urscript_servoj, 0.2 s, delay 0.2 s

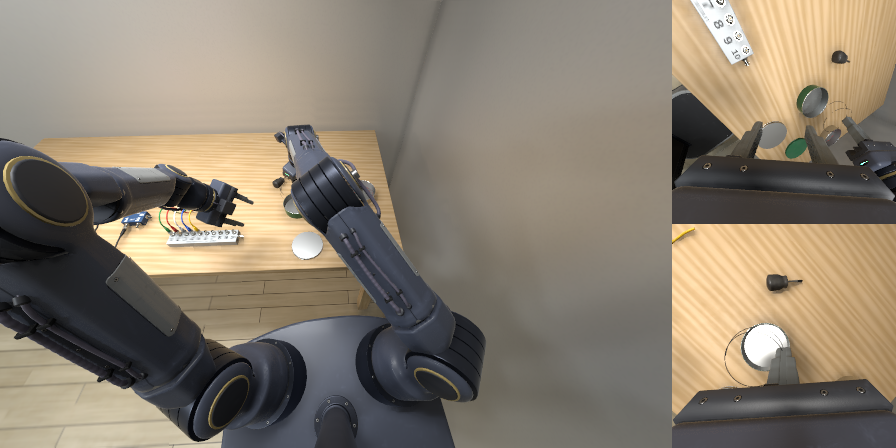R joints -46 71 -50 59 34 52 141, 644 54 141, 32 12 -94, 70 -70 14, 0. L joints -27 23 -45 108 37 43 15, 483 219 179, 31 -38 -87, 75 -46 47, 60. Torso joints 515. Camera 44 -7 717, 56 -7 -82, -11 -99 0
servoj([-0.8116, 1.2308, -0.8650, 1.0282, 0.5892, 0.9092, 2.4618]) # right
rq_move(255) # right
servoj([-0.4729, 0.4099, -0.7922, 1.8919, 0.6387, 0.7422, 0.2602]) # left
rq_move(115) # left
set_torso([0.515])

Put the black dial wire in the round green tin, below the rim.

servoj([-0.8699, 1.3356, -0.9069, 1.1052, 0.5633, 0.7152, 2.4893]) # right
